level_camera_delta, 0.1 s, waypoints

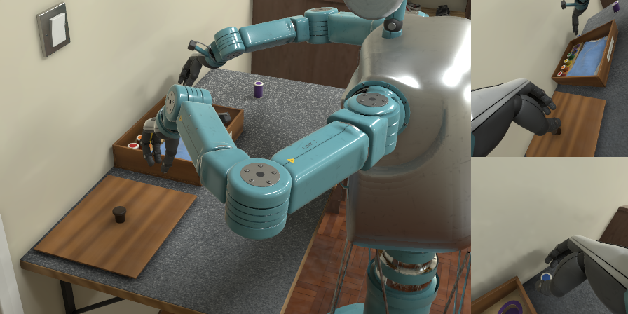R -138 760 1612, -51 85 -9, -16 1 99, 40, tips 15 20 124, 21 74 125, 4 74 126. L -149 692 1088, -10 99 4, 61 9 -79, 18, tips 15 -31 124, 21 -64 125, 4 -64 125. Base. Camera 845, 1 53 85, 100 -1 0

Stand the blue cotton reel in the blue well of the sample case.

R499522509501494500501t500499501i500500500m500500500 L500501500500500500501t500501500i500500500m500499500 B500500500
